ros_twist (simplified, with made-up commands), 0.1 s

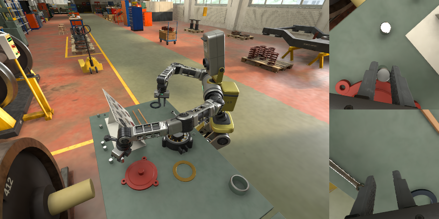R 409 69 124, 0 0 -100, 100 7 0, 28. L 552 561 83, 29 -9 -95, -30 -95 0, 21. Base. Camera 238 1043 774, 12 -81 -58, -99 -15 0

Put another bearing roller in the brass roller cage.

right_twist: {linear: {x: 0.000, y: 0.000, z: 0.000}, angular: {x: 0.00, y: 0.00, z: 0.00}}
right_gripper: {position: 0.028}
left_twist: {linear: {x: -0.100, y: 0.122, z: 0.120}, angular: {x: 0.00, y: 0.00, z: 0.00}}
left_gripper: {position: 0.018}
cmd_vel: {linear: {x: 0.000, y: 0.000}, angular: {z: 0.00}}
